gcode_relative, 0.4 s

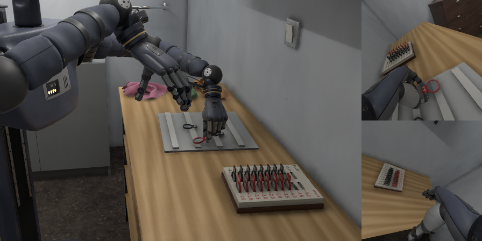R 495 -119 314, 0 0 -100, 100 0 0, 96, tips 15 -12 123, 21 106 124, 4 106 125, -13 107 122, -28 104 102. L 502 293 38, -9 -8 -99, -50 86 -2, 9, tips 15 -30 124, 15 -63 125, 7 -44 69, -10 -40 61, -21 -39 55. Base. Camera 803 -914 627, -29 87 -39, 95 32 3

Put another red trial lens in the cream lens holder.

T2 G91 G1 X60.0 Y-36.9 Z47.2 A5.5 B-8.7 C-1.2 S0.0
T2 M100 (ring) 0.0 -1.0 -0.1
T2 M100 (little) -0.5 -1.0 -0.5
